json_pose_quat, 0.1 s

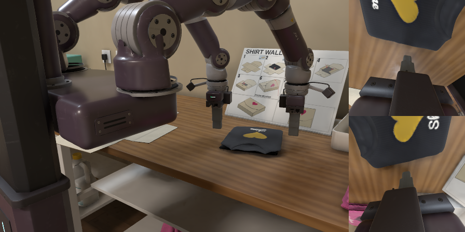R 569 -247 49, 0 0 -100, 92 40 0, 0. L 467 -29 50, 0 0 -100, -91 -41 0, 0. Base. Camera -318 -668 397, 65 70 -29, 72 -69 -4
{"right": {"position": [0.569, -0.247, 0.049], "rotation": [0.000, -0.547, -0.837, -0.001], "gripper": 0.000}, "left": {"position": [0.467, -0.029, 0.050], "rotation": [0.002, 0.839, -0.544, -0.001], "gripper": 0.000}, "base": [0.000, 0.000, 0.000]}

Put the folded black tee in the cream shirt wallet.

{"right": {"position": [0.570, -0.244, 0.021]}, "left": {"position": [0.470, -0.031, 0.023], "rotation": [0.002, 0.839, -0.544, 0.000]}}
